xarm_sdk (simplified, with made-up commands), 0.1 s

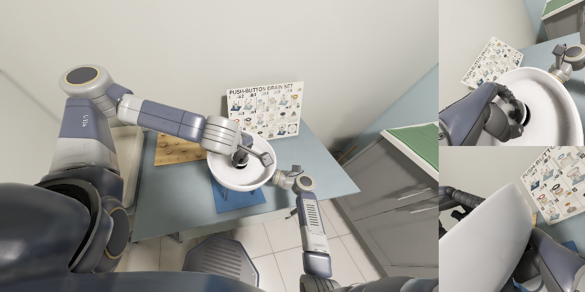R 403 6 138, -42 90 -14, 91 42 0, 13, tips 15 28 124, 15 67 125, 7 45 62, -10 43 56, -22 42 51. L 401 11 233, 0 1 -100, -93 36 1, 51, tips 16 -14 124, 24 -80 125, 6 -81 125, -9 -40 61, -21 -40 55. Base. Head 13 52. Camera 107 17 661, 60 14 -79, 23 -97 0
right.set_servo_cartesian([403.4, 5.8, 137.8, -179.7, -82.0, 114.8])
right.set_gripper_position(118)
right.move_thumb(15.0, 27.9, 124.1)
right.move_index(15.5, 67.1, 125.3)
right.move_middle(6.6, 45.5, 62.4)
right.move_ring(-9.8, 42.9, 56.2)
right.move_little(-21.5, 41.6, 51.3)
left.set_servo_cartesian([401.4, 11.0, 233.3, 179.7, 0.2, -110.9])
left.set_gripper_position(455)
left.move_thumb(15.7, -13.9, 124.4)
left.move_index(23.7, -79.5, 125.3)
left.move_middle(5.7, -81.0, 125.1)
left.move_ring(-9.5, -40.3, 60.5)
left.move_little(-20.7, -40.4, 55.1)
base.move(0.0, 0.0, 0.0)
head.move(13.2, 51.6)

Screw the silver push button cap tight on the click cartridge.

right.set_servo_cartesian([403.3, 6.6, 137.6, -179.6, -82.0, 114.7])
right.set_gripper_position(4)
right.move_thumb(18.8, 63.5, 108.7)
right.move_index(21.2, 32.2, 109.3)
right.move_ring(-10.0, 42.6, 55.9)
right.move_little(-21.8, 41.6, 51.6)
left.set_servo_cartesian([401.4, 11.9, 232.8, 179.6, 0.2, -132.4])
left.set_gripper_position(331)
left.move_thumb(14.7, -18.9, 124.4)
left.move_index(23.7, -76.3, 125.1)
left.move_middle(6.7, -77.0, 125.1)
left.move_ring(-9.5, -40.3, 58.2)
left.move_little(-20.7, -40.4, 53.1)
